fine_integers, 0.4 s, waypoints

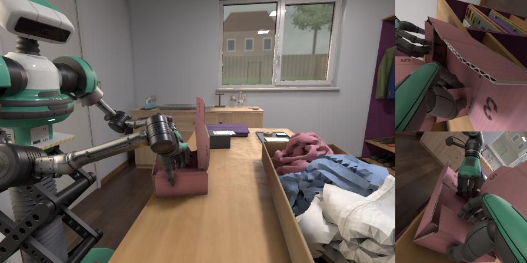R 554 -84 869, 9 28 -95, -12 95 27, 60, tips 16 6 124, 21 80 125, 4 83 125, -13 79 122, -27 81 109. L 552 123 824, 63 2 -77, -2 100 0, 0, tips 11 -40 122, 20 -55 126, 4 -51 124, -12 -49 120, -27 -50 109. Base. Camera 709 -684 1131, -13 97 -21, 99 13 -1
55443,-8383,86903,-1573,29992,4290,6021,1570,632,12442,2072,7989,12532,392,8318,12514,-1273,7883,12186,-2749,8101,10935,55153,12323,82364,-244,24554,136,0,1142,-4023,12240,1964,-5495,12559,386,-5100,12402,-1168,-4877,11954,-2717,-4968,10879,0,0,0

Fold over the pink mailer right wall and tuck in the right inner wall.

55370,-7615,86755,-1682,30017,4384,4607,1537,1912,12415,2047,8018,12534,391,8299,12511,-1276,7864,12184,-2737,8128,10934,54990,12186,81621,-130,24700,129,0,1608,-6601,11017,1954,-3507,11647,450,-4581,12124,-1160,-4831,12026,-2697,-4956,10873,3,-8,-1
